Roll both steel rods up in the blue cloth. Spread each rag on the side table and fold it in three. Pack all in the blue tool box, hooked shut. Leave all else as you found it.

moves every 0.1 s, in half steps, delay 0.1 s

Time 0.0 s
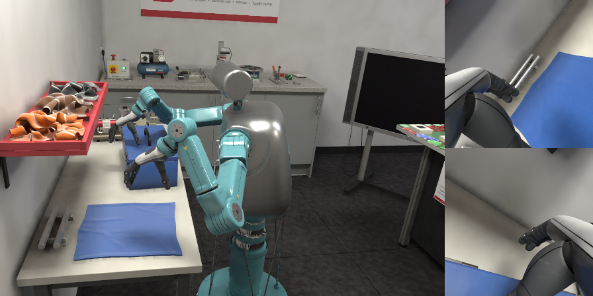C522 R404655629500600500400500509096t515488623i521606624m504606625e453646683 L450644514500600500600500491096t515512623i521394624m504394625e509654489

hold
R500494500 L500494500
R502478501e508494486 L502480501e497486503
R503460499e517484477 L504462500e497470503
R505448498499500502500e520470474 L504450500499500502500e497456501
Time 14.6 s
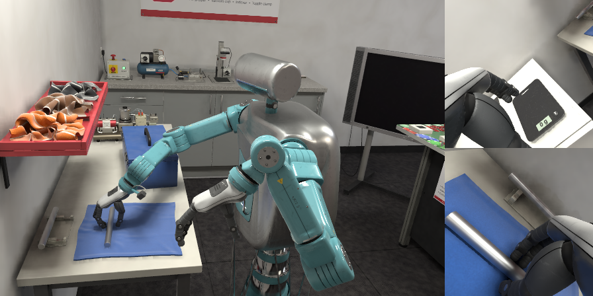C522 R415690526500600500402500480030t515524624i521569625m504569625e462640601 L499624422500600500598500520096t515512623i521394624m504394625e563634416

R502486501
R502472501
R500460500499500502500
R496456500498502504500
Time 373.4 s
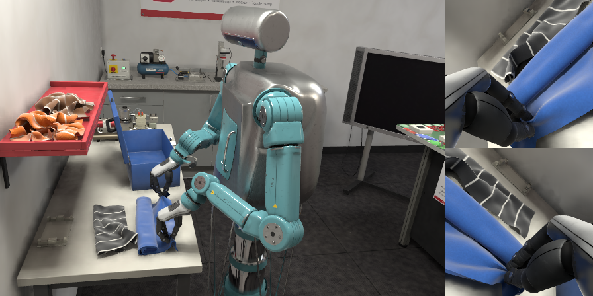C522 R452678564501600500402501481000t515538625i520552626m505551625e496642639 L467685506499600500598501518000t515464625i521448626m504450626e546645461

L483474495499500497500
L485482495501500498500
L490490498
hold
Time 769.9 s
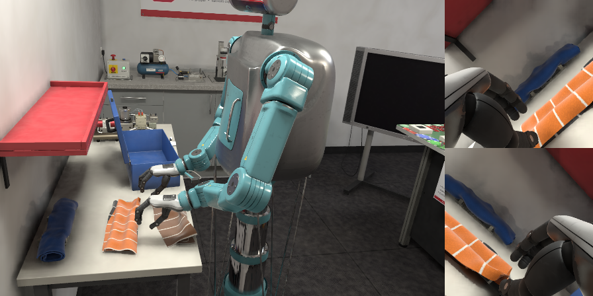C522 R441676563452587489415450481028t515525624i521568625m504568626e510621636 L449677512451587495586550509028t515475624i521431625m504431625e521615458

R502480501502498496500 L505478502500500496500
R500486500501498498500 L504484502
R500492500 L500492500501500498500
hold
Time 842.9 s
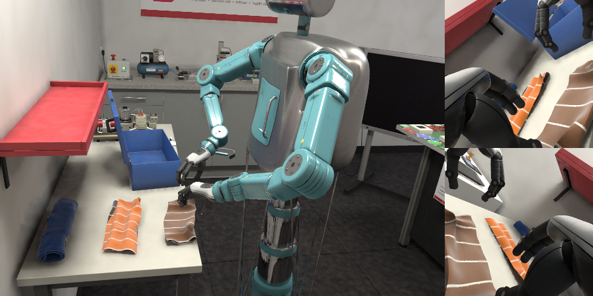C522 R477668567471592473438460432050t515515624i521579626m504579626e490588653 L484668521463592516582540458050t515485624i521421625m504420626e553597448

R513498501489524510500 L512498507507472514500
R512498503489524510500 L512498507507474514500
R512498503488524512500 L514498508507474514500
R514500504490524513500 L514500508506472516500
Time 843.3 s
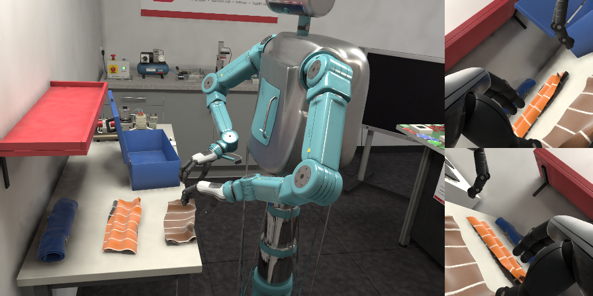C522 R479667568460587471430451448050t515515624i521579626m504579626e496596653 L486667523452587512584550477050t515485624i521421625m504420626e561604453

R516500503492524514500 L514500508504472517500
R516500503491524516500 L514500508501474518500
R518502504492524518500 L515502506500476520500
R518502504492524518500 L514502508500476520500
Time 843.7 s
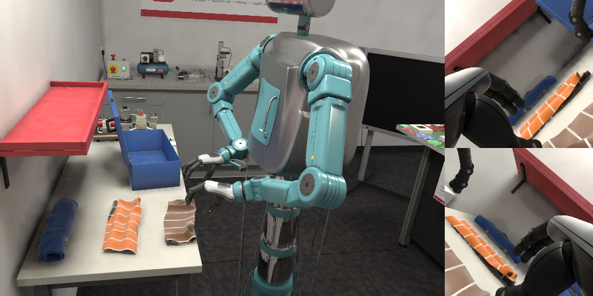C522 R482667568446580474429440464050t515515624i521579626m504579626e502604649 L489666524440580504580560494050t515485624i521421625m504420626e566611460

R518500504493524516500 L514502508501476518500
R516500503494520515500 L512500507500478515500
R514500502495516511500 L510500507499484513500
R511502500497510507500 L507500505499488508500
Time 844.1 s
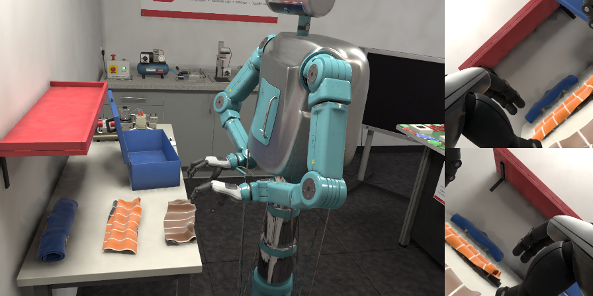C522 R485666569434572479432430478050t515515624i521579626m504579626e509612644 L491666525430572494571570507050t515485624i521421625m504420626e570617469

R504502500500506504500 L504502502500494504500
hold
R500500500
Re495498496
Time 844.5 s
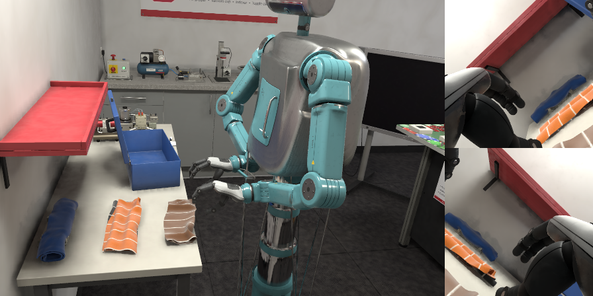C522 R486666569431570482433429481050t515515624i521579626m504579626e512614642 L492666525429569491569572510050t515485624i521421625m504420626e571619472

hold
hold
R500504500e510506507 L499502502
R500514500498500499500e542528525 L499514502e519518511
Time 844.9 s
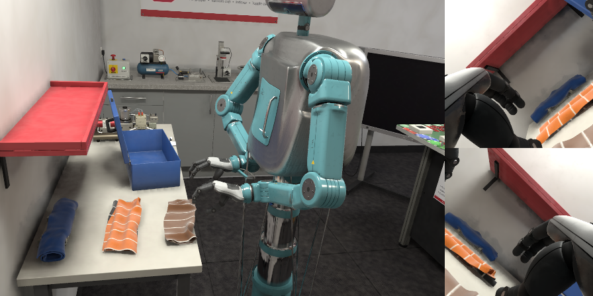C522 R486666569431570482433429481050t515515624i521579626m504579626e511614641 L492666525429569491569572510050t515485624i521421625m504420626e571619472

R502530501e568552539 L500530500e538538519
R502544501e581566535 L503546499e541550520
R500552500e579566524 L502554501e533552523
R499550502e565558516 L500550500e526548520
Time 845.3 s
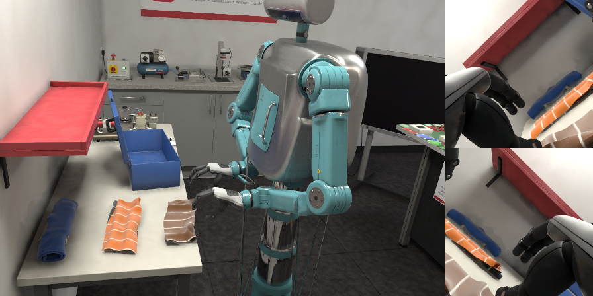C522 R486674569431570482432429482050t515515624i521579626m504579626e523623647 L492674525429570491569572510050t515485624i521421625m504420626e577625475

R499544502e552552510 L500542500e522544514
R500540500e550550507 L500540500500498500500e519544513
R501538498e557550503 L500540500e519544513
R500530500e561548505 L500532500500500500500e522542510
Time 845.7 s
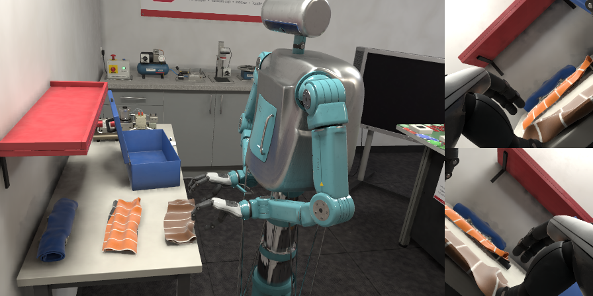C522 R486683570431570482432429482050t515515624i521579626m504579626e536635649 L492683525429570490569572510050t515485624i521421625m504420626e582635479

R500516500499500502500e560532502 Le523528508
Re540514498
L500500500
hold
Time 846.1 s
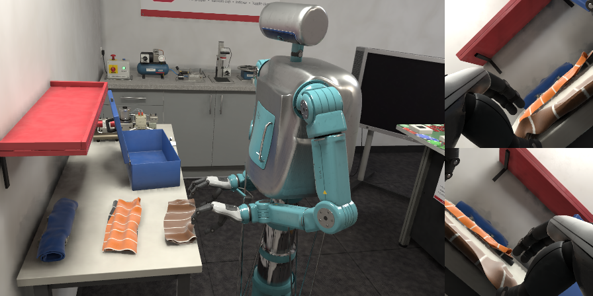C522 R486686570431570481433428482050t515515624i521579626m504579626e547642650 L492686525429570491569572510050t515485624i521421625m504420626e586641481

hold
R500508500
R500514500 L496502500
R498520499 L494504499
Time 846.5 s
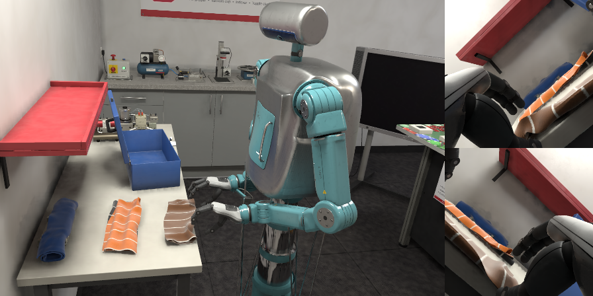C522 R486687569431570481433428482050t515515624i521579626m504579626e547642649 L492686525429569490569572510050t515485624i521421625m504420626e586641481

R497522497 L492506499
R497522497 L490510498
R495520496 L488512497
R489516495 L486512498
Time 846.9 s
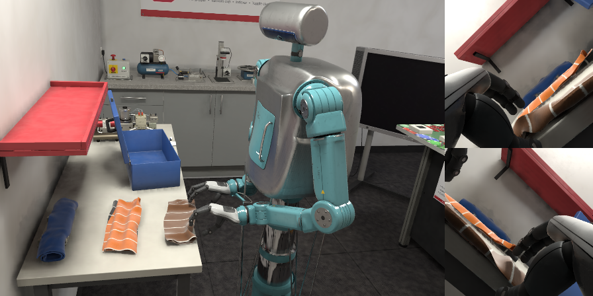C522 R485692569431569481433428482050t515515624i521579626m504579626e547643647 L490688525429570491569572510050t515485624i521421625m504420626e584642481

R482510496 L484514497
R476506496 L484516497
R474506495 L488520497
R479508497 L492522499
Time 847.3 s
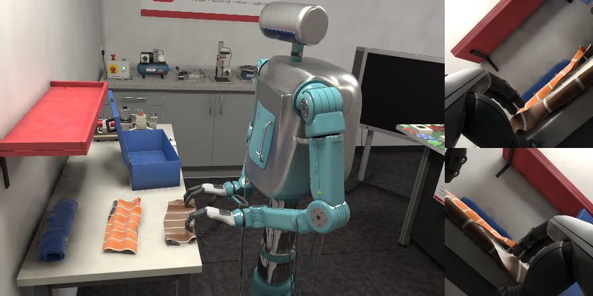C522 R481694568431570481433428482050t515515624i521579626m504579626e545643645 L486691524429569490569572510050t515485624i521421625m504420626e581642482

R488510497 L498522499
R495512498 L500520500
R496514498 L500520500
R498512499 L500516500
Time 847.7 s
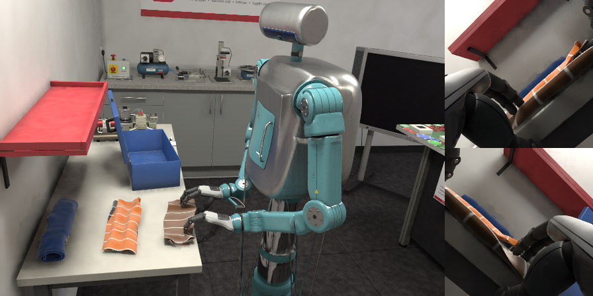C522 R479696567431570481433428482050t515515624i521579626m504579626e543644643 L486695524429569490569572510050t515485624i521421625m504420626e579643484

R500508500 L500510500
hold
hold
hold
R500502500
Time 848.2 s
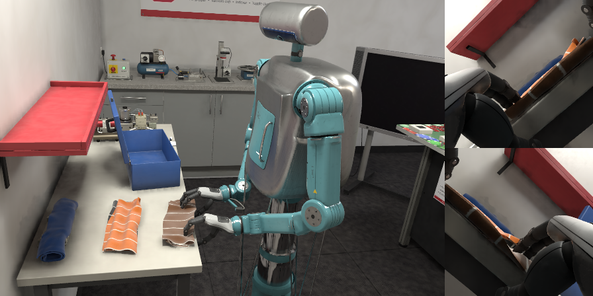C522 R478697567431570481433428482050t515515624i521579626m504579626e543644642 L486697524429569490569572510050t515485624i521421625m504420626e578644485

hold
R500502500 L500504500
R500504500 L500506500
R500506500 L500506500
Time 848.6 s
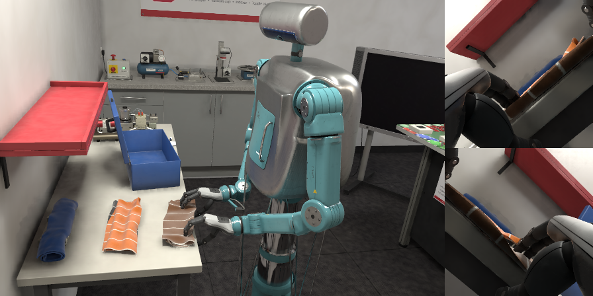C522 R479698567431570481433428482050t515515624i521579626m504579626e543644642 L486698524429569490569572510050t515485624i521421625m504420626e578644485

R500508500 L500506500
L500506500
R500506500 L500506500
Ri500498500 Lm500502499
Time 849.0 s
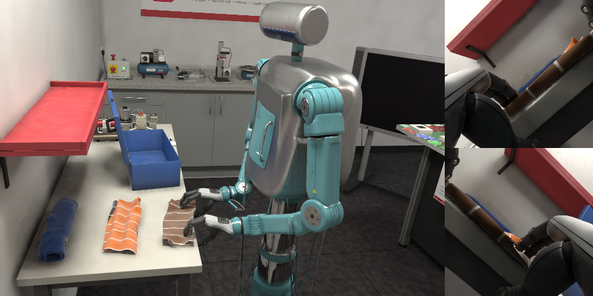C522 R479698567430569481433428482051t515515624i521581626m504581626e543644641 L486698524428569490568572510051t515485624i521420625m504419626e578644485

Rm500498499
Li500502500
Ri500497499m501497499 Lm500503500
hold
R499508502i500496500 L500506500i500503500
Rm500497500 L500508500
R504508502i499496500 L502508501
R505508502 L506508501m501504500
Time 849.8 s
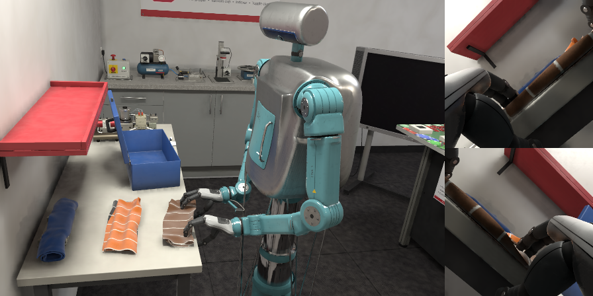C522 R479698567430569481433427482051t515514624i521581625m504581625e543644641 L486698524428569490568573510051t515486624i521420625m504419625e578644486

R510508502i499495500m500496500 L512508503i500504500
R514508504m500495500 L516508503
R517508505i500494500 L520508504m500506499
R517508505m500494500 L520506504i500505500
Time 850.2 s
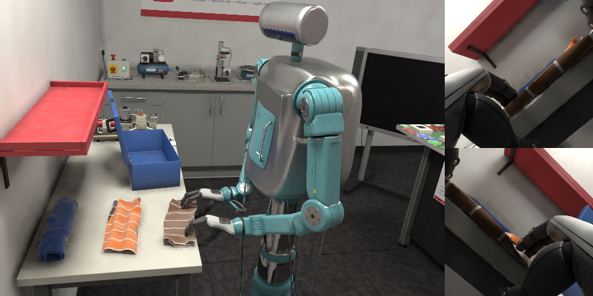C522 R480699568430569481434427482052t515514624i521582625m504582625e544644641 L487699525428569490568573510052t515486624i521419626m505418626e579644486

R515508505i500493499 L520506504i500506500
R515508505i500492499m500493499 L519508502m500506499
R515508505 L516508503i500506499m500506499
R514508504m500493499 L514508502
